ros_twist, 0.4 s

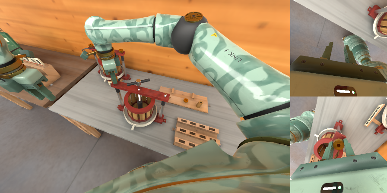R 541 3 1062, 0 0 -100, 100 3 0, 32. L 479 270 1093, -1 0 -100, -41 -91 0, 36. Base. Camera 130 -24 1393, 59 -20 -78, -32 -95 0

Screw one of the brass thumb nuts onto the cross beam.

right_twist: {linear: {x: 0.000, y: 0.000, z: -0.022}, angular: {x: 0.00, y: 0.00, z: 0.00}}
right_gripper: {position: 0.000}
left_twist: {linear: {x: 0.000, y: 0.000, z: 0.000}, angular: {x: 0.00, y: 0.00, z: 0.00}}
left_gripper: {position: 0.036}
cmd_vel: {linear: {x: 0.000, y: 0.000}, angular: {z: 0.000}}
